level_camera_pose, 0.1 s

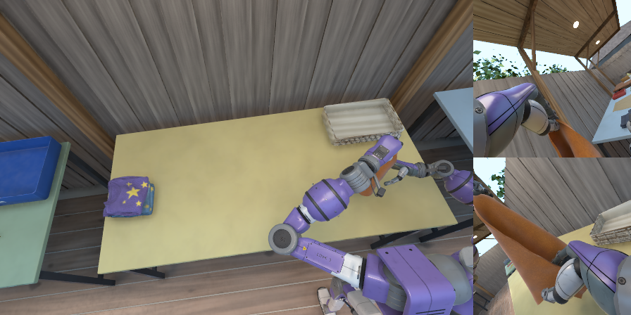R 550 991 438, -81 26 -53, -54 0 84, 36, tips 15 22 125, 21 73 126, 4 73 125, -12 73 122. L 499 762 460, 61 57 55, -43 82 -38, 0, tips 16 -39 125, 21 -50 126, 4 -53 126, -12 -47 121. Base. Camera 1943, -5 87 49, 100 6 0
R637748359419526447446500584036t500500500i500500500m500500500r500500500 L625690365561557555457582462000t500500500i500500500m500500500r500500500 B500500500

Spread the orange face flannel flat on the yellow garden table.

Ri500500499 Lt503464481i498521489m501511495
